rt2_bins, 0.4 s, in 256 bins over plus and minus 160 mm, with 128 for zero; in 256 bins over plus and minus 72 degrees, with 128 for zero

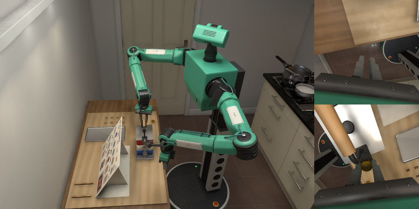R 449 -73 187, 0 1 -100, 91 -41 0, 26. L 439 397 242, 0 0 -100, -55 -83 0, 14. Base. Camera 760 1292 1308, -23 -79 -57, -96 27 2

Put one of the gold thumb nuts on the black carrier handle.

0 128 128 128 128 128 66 255 128 128 128 128 128 128 222 128 128 128
